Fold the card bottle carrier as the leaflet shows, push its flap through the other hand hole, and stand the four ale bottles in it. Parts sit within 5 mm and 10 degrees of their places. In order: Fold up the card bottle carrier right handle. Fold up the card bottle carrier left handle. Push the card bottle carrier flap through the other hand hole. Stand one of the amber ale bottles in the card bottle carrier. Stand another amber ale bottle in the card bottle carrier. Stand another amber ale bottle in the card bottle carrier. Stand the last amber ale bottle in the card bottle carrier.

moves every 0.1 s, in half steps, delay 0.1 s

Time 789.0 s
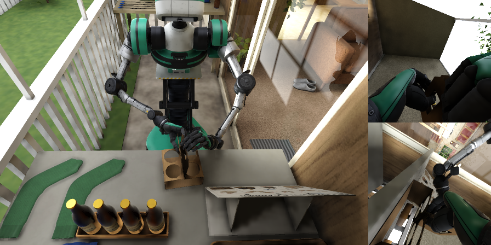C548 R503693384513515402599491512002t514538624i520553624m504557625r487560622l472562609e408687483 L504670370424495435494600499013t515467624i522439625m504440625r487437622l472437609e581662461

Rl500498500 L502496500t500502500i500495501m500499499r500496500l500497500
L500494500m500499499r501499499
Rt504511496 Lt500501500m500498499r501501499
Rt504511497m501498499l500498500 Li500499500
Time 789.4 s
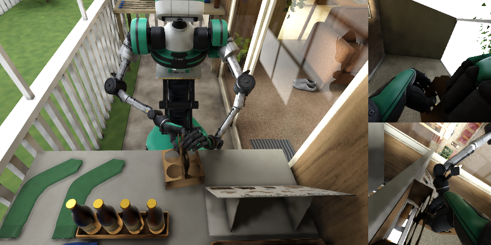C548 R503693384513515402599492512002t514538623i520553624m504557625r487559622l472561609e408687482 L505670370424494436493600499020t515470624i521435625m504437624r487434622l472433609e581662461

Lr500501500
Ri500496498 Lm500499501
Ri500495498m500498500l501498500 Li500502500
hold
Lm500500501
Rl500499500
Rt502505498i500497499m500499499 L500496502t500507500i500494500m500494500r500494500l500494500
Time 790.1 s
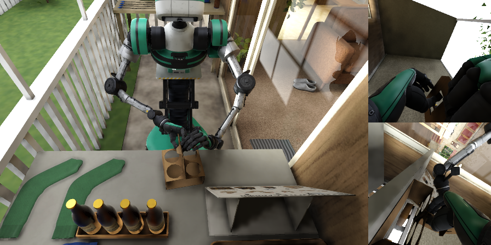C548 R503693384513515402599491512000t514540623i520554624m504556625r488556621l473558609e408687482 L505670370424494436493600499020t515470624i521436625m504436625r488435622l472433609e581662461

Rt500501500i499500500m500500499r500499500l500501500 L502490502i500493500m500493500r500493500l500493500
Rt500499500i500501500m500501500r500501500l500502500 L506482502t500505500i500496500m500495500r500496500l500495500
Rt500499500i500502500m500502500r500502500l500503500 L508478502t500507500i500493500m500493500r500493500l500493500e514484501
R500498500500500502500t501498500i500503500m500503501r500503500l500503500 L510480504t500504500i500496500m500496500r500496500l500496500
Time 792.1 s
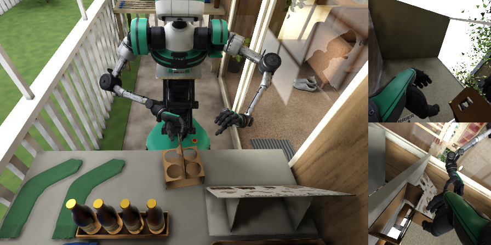C548 R497686396512516402599494512028t515525624i520568625m504568626r487569621l472571610e400684487 L541663391429510430512599502057t515489624i521417626m504417625r487417622l472415609e614647486

R409452524498500500500 L561494534503496486500
R402446508 L547496528500496490500
R400442498 L531498519500498494500
R400444490 L514500509
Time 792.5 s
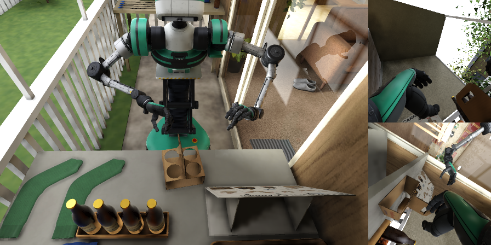C548 R479677401513515402599494512028t515525624i520568625m504568626r487569621l472571610e384672496 L552662397432516428519598504057t515490624i521417626m504417625r487417622l472415609e620642498

R402446488
R416452491
R438462494 L500498500
R464476497
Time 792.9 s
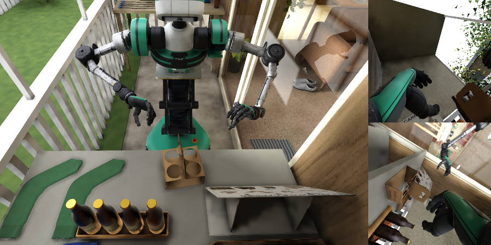C548 R461667400513515402599494512028t515525624i520568625m504568626r487569621l472571610e373653502 L553662398432517429520598504057t515490624i521417626m504417625r487417622l472415609e621641499

R484490497
hold
hold
hold
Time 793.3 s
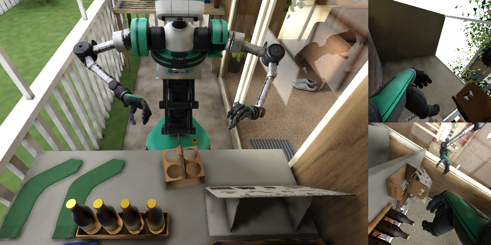C548 R458666399513515402599494512028t515525624i520568625m504568626r487569621l472571610e371648504 L554662398432517429520598504057t515490624i521417626m504417625r487417622l472415609e621641500

Ri501501500
Rt500496501i501506502m500503500r500499500
Rt500485502i501515503m500512502r501489495l501494498
Rt500473501i502528501m501525502r502474476l505477488
Rt500469498i502528498m502527501r502472455l507468469
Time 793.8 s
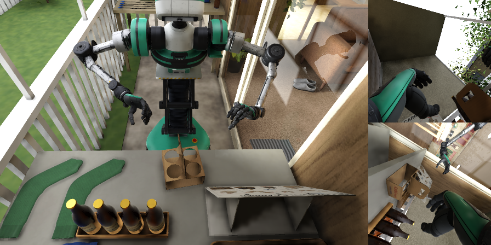C548 R458666399512515402599494512046t515516626i522579628m504576627r488561618l473567608e371648504 L554662398432517429520598504057t515490624i521417626m504417625r487417622l472415609e621641500

Rt500477497i502519497m502526498r502484457l505477459
Ri501510497r501498471l501491467
Rr500501492l500500484
Rm500502499r500500498
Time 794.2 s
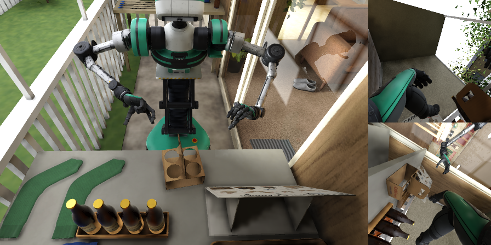C548 R458666399512515402599494512096t515489623i524603625m506605626r490540569l479538565e371648504 L554662398432517429520598504057t515490624i521417626m504417625r487417622l472415609e621641500

Rt500499500r500500498l501500498
Rr500500498 B505500500
Rr500500498l500500498 B513500500
Rr500501499l500500498 B523500500
B531500500
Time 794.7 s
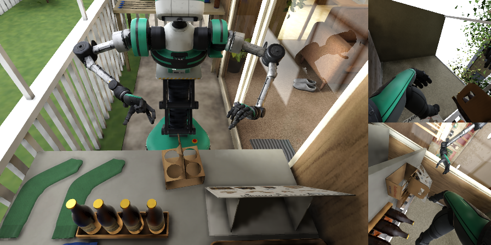C548 R458665398512515402599494512096t515488623i524602625m506606625r490539567l479539562e371648502 L554661397432516428520598503057t515490624i521417626m504417625r487417622l472415609e621641497

Rr500501499 B536500500
B538500501
B537500501
B533500500
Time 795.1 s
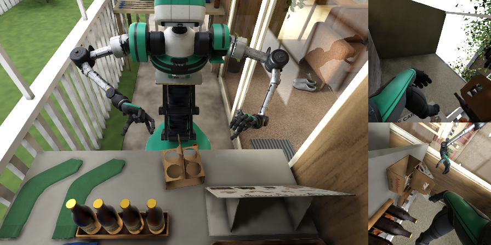C548 R459666383512515402599494512096t515488623i524602625m506606625r490540566l479539560e372648489 L554662382432517428520598504057t515490624i521417626m504417625r487417622l472415609e622641484

B526500500
B518500500
B509500500
hold
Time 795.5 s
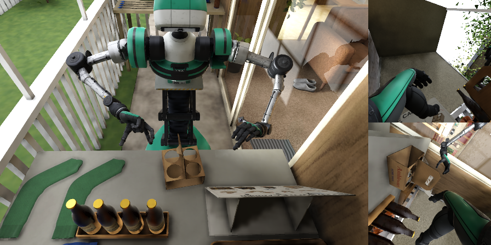C548 R459666371512516402599494512096t515488623i524602625m506606625r490540566l479539560e372648477 L555662370432517429520598504057t515490624i521417626m504417625r487417622l472415609e622641472

hold
hold
hold
hold
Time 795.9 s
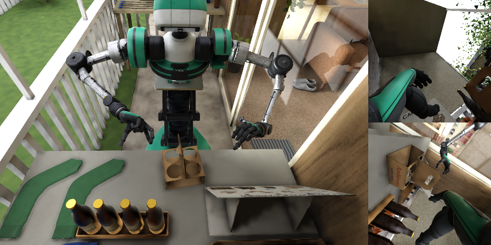C548 R459666372512515402599494512096t515488623i524602625m506606625r490540566l479539560e372648477 L555662371432517428520598504057t515490624i521417626m504417625r487417622l472415609e622641472

hold
hold
R496494498502504494500i500502499
R490490492507510486500t500505501i500499500m500497500r500500499l500501499
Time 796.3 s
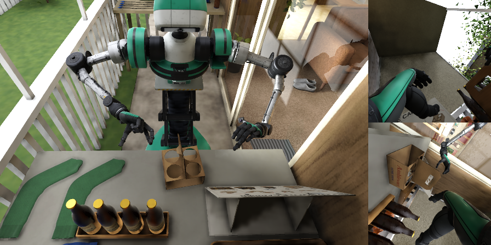C548 R459666372512515402599494512096t515488623i524602625m506606625r490540566l479539560e372649477 L555662371432517428520598504057t515490624i521417626m504417625r487417622l472415609e622641472

R485482483511518472500t500502501i500501500m500498500r499500500
R479474477516524463500t500506501i500497499m500493500r499500500
R471466471520532451500t500507501i500495499m500490500r500500501
R465460467522536443500t500509500i500492499m500488500
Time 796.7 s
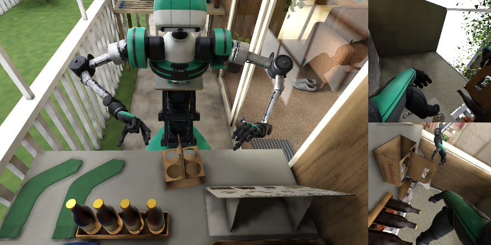C548 R456663369505521402597477500095t515492624i523599626m506603625r490540566l479539559e374656478 L555662371432517428520598504057t515490624i521417626m504417625r487417622l472415609e622641472

R462458462523540439500t500511500i500491499m500489500
R460458460525540439500t500503500i500499500m500499500r500500499
R460458460525540439500t500501500i500499500m500499500r500500499
R460458460525540439500t500504500i500495500m500494500
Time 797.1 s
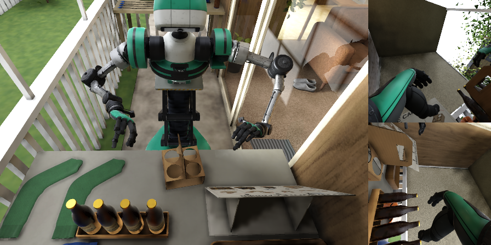C548 R448655361492538408577444470072t515503625i523589625m506590625r490540566l479539559e384674477 L555662371432517428520598504057t515490624i521417626m504417625r487417622l472415609e622641472

R460460460525542439500t500511500i500488500m500488500
R458462458525542439500t500511500i500488500m500488500
R458468458525540439500t500511500i500495500m500495500
R456474456524540441500t500503500i500496500m500495500
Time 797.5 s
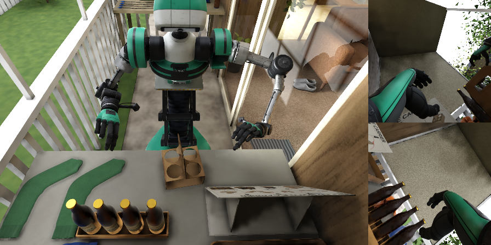C548 R439648354489558419536427442055t515511625i523580625m506581625r490540566l479539559e401687466 L555662371432517428520598504057t515490624i521417626m504417625r487417622l472415609e622641472

R454478456524540441500t500502500
R452480454525542439500i500499500m500499500
R450480454525542439500t500506499i500497499m500497499r500500499l500500499
R452480454524540441500t500501500i500499500m500499500r500500501l500499500
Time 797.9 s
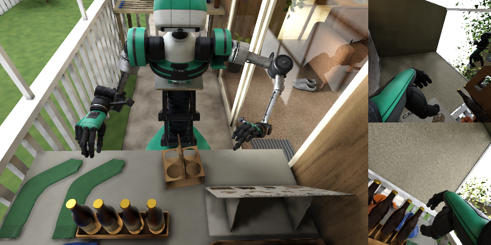C548 R429644344499576435481436425046t515515625i523577625m506577625r490540566l479539559e418685446 L555662371432517428520598504057t515490624i521417626m504417625r487417622l472415609e622641472

R456486450524538445500t500504500i500497500m500497500r500500499
R462494444522536447500t500499500i500501500m500501500r500500501
R473504433520532453500m500501500
R483510425518528459500e524436447
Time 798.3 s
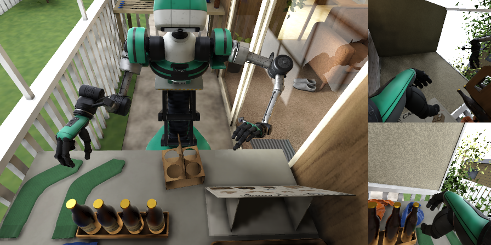C548 R422643335514583446446461426041t515519624i523574625m506575625r490540565l478539559e425678435 L555662371432517428520598504057t515490624i521417626m504417625r487417622l472415609e622641472

R493518418515526467500e506432454
R497524416513524471500e504430460
R499524422511520474500
R499518432507516476500e509432470
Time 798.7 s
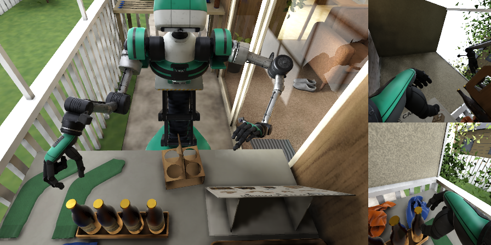C548 R420647320527584452426486434044t515517624i523576625m506576625r490540566l478539559e428664426 L555662371432517428520598504057t515490624i521417626m504417625r487417622l472415609e622641472

R500512450505512484500e501446480
R497506468502510490500e494460488
R497502484
hold
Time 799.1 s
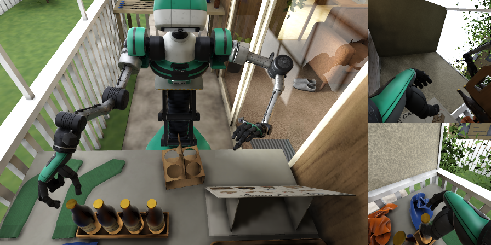C548 R421650309534582454420500440044t515517624i523576625m506576625r490540566l478539559e429653421 L555662371432517428520598504057t515490624i521417626m504417625r487417622l472415609e622641472

R498498500500500500500
hold
hold
R502512500
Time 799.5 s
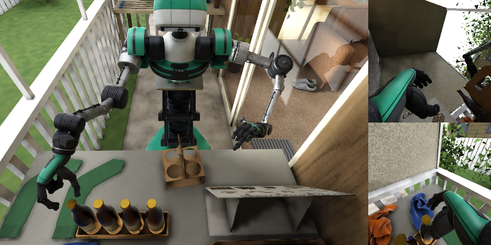C548 R420650308534582454419500441044t515517624i523576625m506576625r490540566l478539559e429652421 L555662371432517428520598504057t515490624i521417626m504417625r487417622l472415609e622641472

R502526500i500501500
R504542500t500505500i500499501m500498500r500500499l501501499
R504544500t500502500r499500500l501501500
R504542500t500504500i500496500m500495500r499500500
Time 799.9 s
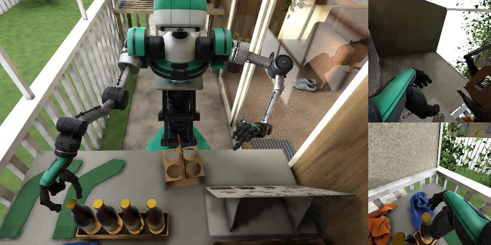C548 R421654308534582454419500441043t515518624i523577625m506576625r490540566l479539559e429654421 L555662371432517428520598504057t515490624i521417626m504417625r487417622l472415609e622641472

R500530500t500505500i500492500m500494500r500500501l500500501
R500518500t500511500i500488500m500489500r501500500
R500508500t500505500i500494500m500496500
Rt500506499i500497499m500497499r500500499l500500499
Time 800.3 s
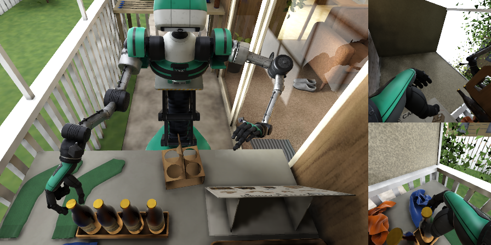C548 R421661308534582454419500441025t515526624i523566626m506566625r490540566l479539560e429658423 L555662371432517428520598504057t515490624i521417626m504417625r487417622l472415609e622641472

Rt501513496i499496498m500496498r500500497l500500497
Rt501520493i499492497m500491496l501500497
Rt501519494i499491497r500500497
Rt501519494i499489497m499489496r500500497l501501498
Rr500500497l500500498
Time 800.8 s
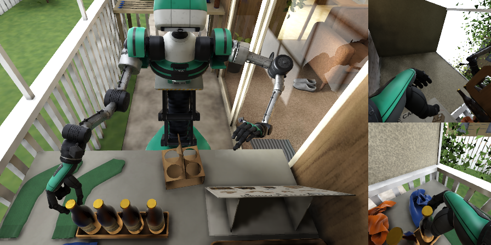C548 R421662308534582454419500441022t516529624i523566625m507566624r490540563l479539557e429658423 L555662371432517428520598504057t515490624i521417626m504417625r487417622l472415609e622641472

Rr500500497l500500498
Rt501520494r500500497l500500498
hold
Rm500491497r500501497l500501498
hold
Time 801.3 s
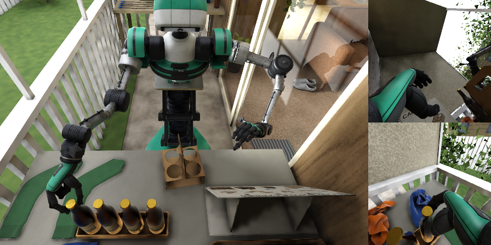C548 R421662308534582454420500441021t515529624i523565625m506565624r491540558l479540553e429658423 L555662371432517428520598504057t515490624i521417626m504417625r487417622l472415609e622641472

hold
R498490500r499501499l500501499
R498476502
R496452506
R497428516498498500500t503520494m500490496r500502499
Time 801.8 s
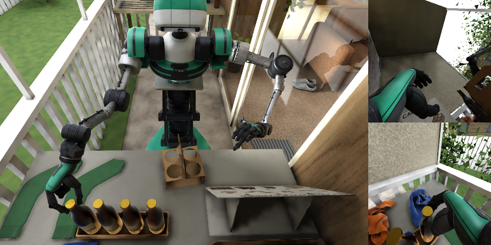C548 R421660308534582454419501441022t514529624i523565625m506565625r490541557l478541551e429657422 L555662370432517428520598504057t515490624i521417626m504417625r487417622l472415609e622641472

R503420536498494500500
R508420558500490502500
R515426579500486502500
R524430589500484502500
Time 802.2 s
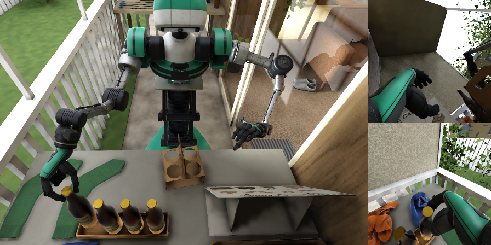C548 R421647314535582455421500438022t514529624i523565625m506565625r490543556l478542551e428656422 L555662370432517428520598504057t515490624i521417626m504417625r487417622l472415609e622641472

R545438586502482500500
R567440575502482500500
R590444560502482500500e510496494
R606448548502480502500e506486492
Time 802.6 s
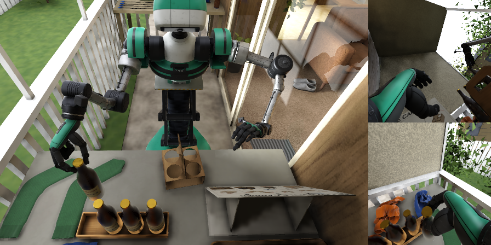C548 R430635331539582459429499430022t514529624i524565625m506565625r490543556l478542551e428661424 L555662371432517428520598504057t515490624i521417626m504417625r487417622l472415609e622641472

R612448543502480502500e500476490
R614446543502480500500t504520493e507468486
R614446543502480500500e509462484
R614446543502480500500e511458484
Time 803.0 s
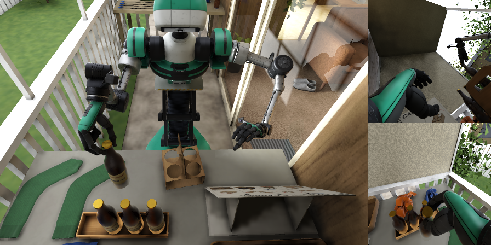C548 R451626340543583465438499421022t515529624i524565625m506565625r490543556l478542551e429657422 L555662370432517428520598504057t515490624i521417626m504417625r487417622l472415609e622641472

R614446543500480500500e511450484
R614448543500480500500e505442486
R616448543500480500500e507434486
R614448543502480500500e506428488
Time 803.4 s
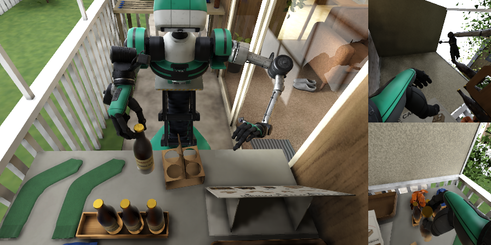C548 R475617348546584471449499414021t515529624i524565625m506565625r490543556l478542551e431647419 L555662370432517428520598504057t515490624i521417626m504417625r487417622l472415609e622641472

R614452541502482498500e512424490
R613458537502482498500e514424495
R611472531500482500500e520428497
R603488524500482500500e516442501
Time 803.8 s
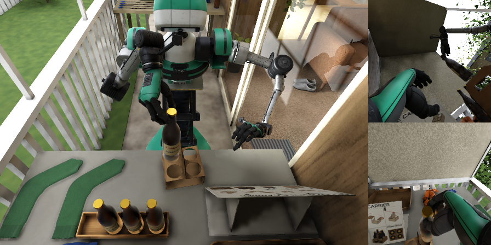C548 R500608357549585480462500407021t515529624i524565625m506565625r490543556l478542551e435629417 L555662370432517428520598504057t515490624i521417626m504417625r487417622l472415609e622641472

R581516517500486498500e502464502
R556542510500492498500e490488502
R524574503500496498500e474524501
R504590500e470550501
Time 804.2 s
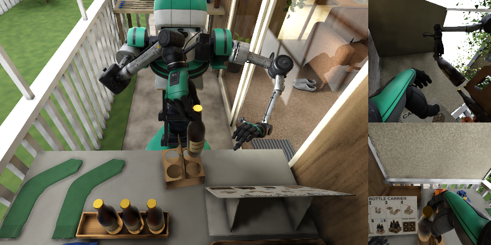C548 R515612361550585484469500405021t516529624i524565625m506565625r490543556l478542551e435625417 L555662371432517428520598504057t515490624i521417626m504417625r487417622l472415609e622641472

R494598498e466560505
R492594500500500500500e470558507
R494578502e476546507
R496562502e480538507
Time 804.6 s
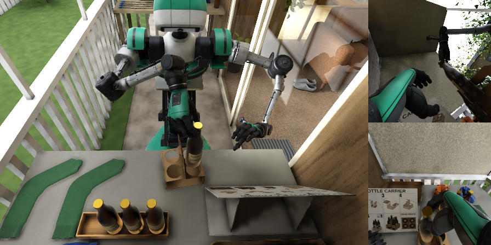C548 R515631360551585484470500405021t515529624i524565625m506565625r490543556l478542551e429635418 L555662370432517428520598504057t515489624i521417626m504417625r487417622l472415609e622641472

R498538502e492522504
R498518502e494512504
R500504502e496504502
hold
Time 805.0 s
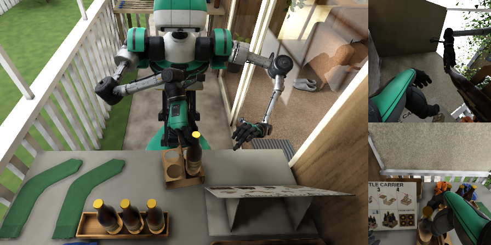C548 R515641360551585484470500405021t515529624i524565625m506565625r490543556l478542551e426641419 L555662370432517428520598504057t515490624i521417626m504417625r487417622l472415609e622641472

hold
hold
hold
hold
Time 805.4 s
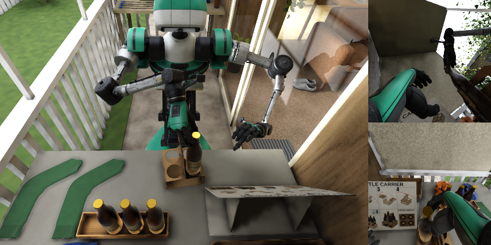C548 R515642360551585484470500404021t515529624i524565625m506565625r490543556l478542551e426641419 L555662370432517428520598504057t515490624i521417626m504417625r487417622l472415609e622641472

R498494504
R498492504
hold
hold
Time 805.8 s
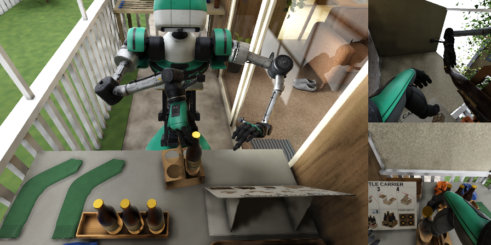C548 R515641360551585484470500404021t515529624i524565625m506565625r490543556l478542551e426641419 L555662370432517428520598504057t515490624i521417626m504417625r487417622l472415609e622641472

hold
R500496502
R502498504
R504502506
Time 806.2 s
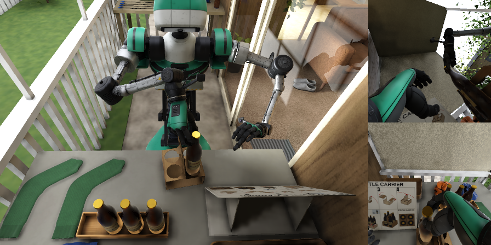C548 R515641360551585484470500404021t515529624i524565625m506565625r490543556l478542551e426641419 L555662370432517428520598504057t515490624i521417626m504417625r487417622l472415609e622641472

R504504508
R504504508
R504502508
R506502508
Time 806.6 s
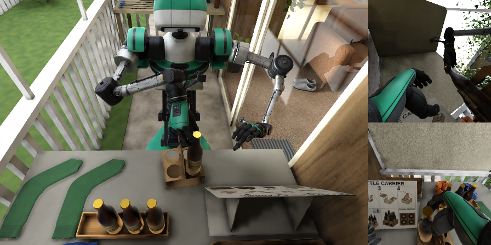C548 R516643362551585484470500404021t515529624i524565625m506565625r490543556l478542551e426642419 L555662370432517428520598504057t515490624i521417626m504417625r487417622l472415609e622641472

R504504508
R502504506
R500504502
R500504502
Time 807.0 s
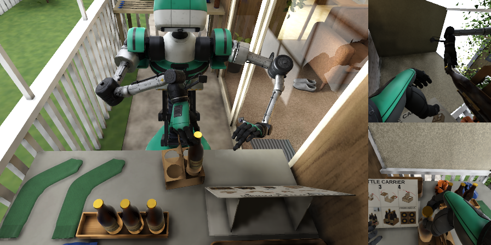C548 R516644363551585484470500404021t515529624i524565625m506565625r490543556l478542551e427643419 L555662371432517428520598504057t515490624i521417626m504417625r487417622l472415609e622641472

R498504502
R498504502t504520493m499489495
R498502502
R500500502
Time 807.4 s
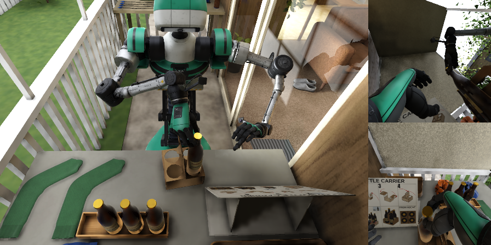C548 R516646363551585484470500404021t516529624i524565625m506565625r490543556l478542551e426644419 L555662370432517428520598504057t515490624i521417626m504417625r487417622l472415609e622641472

R500498502
hold
hold
hold
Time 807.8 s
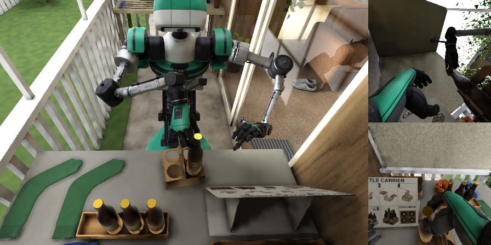C548 R517646363551585484470500404021t516529624i524565625m506565624r490543556l478542551e426644419 L555662370432517428520598504057t515490624i521417626m504417625r487417622l472415609e622641472

hold
R498512502
R496530500
R496552500
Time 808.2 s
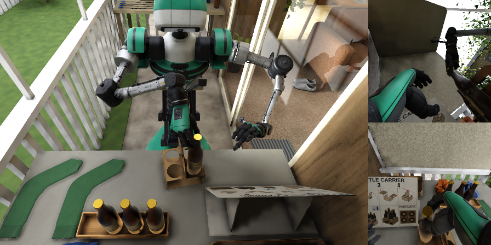C548 R517648363551585484470500404021t516529624i523565625m506565624r490543556l478542551e426645419 L555662371432517428520598504057t515490624i521417626m504417625r487417622l472415609e622641472

R496558500e484528511
R496556502e484526511
R496542502e488520509
R498528500e492514506
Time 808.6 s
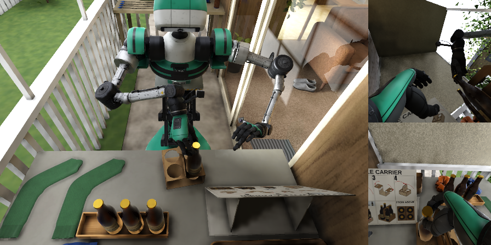C548 R516660362551585484471500404021t516529624i523565625m505565624r490543556l478542551e423650421 L555662370432517428520598504057t515490624i521417626m504417625r487417622l472415609e622641472

R498516500e494508504
R498504500t502520493m500490496e496504502
R498498502e500500500
Re498500500
hold
